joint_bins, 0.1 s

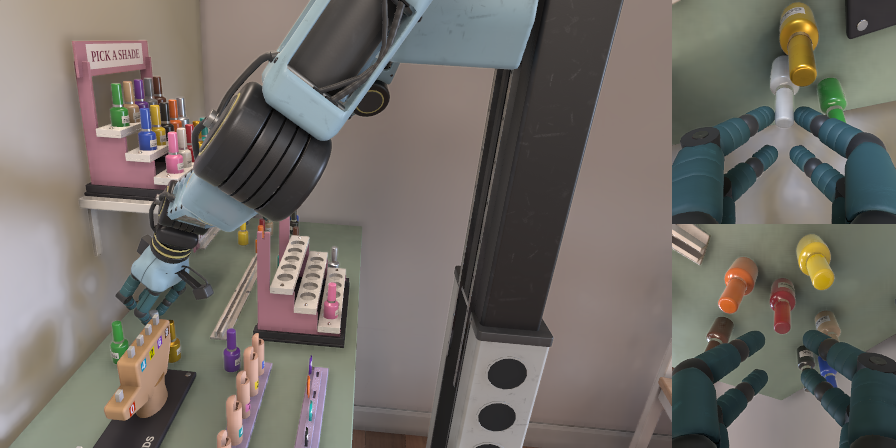R joints 9 31 -18 71 23 -91 59, 363 -406 96, -27 -20 -94, 60 -80 0, 29, tips 19 -22 131, 19 23 131, -19 22 131, -19 -22 131. L joints 31 19 -77 72 15 -46 -39, 470 44 78, 44 -16 -89, 34 94 0, 14, tips 19 15 131, 19 -15 131, -19 -13 131, -19 13 131. Torso joints 932. Base. Camera 127 686 511, 5 -93 -37, -100 -8 6

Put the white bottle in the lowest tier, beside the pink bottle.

128 128 128 128 128 128 128 65 128 128 128 128 128 128 128 128 128 128 128 128 130 134 128 139 131 122 126 0 128 121 125 128 137 122 128 137 123 128 119 122 128 128 128 128
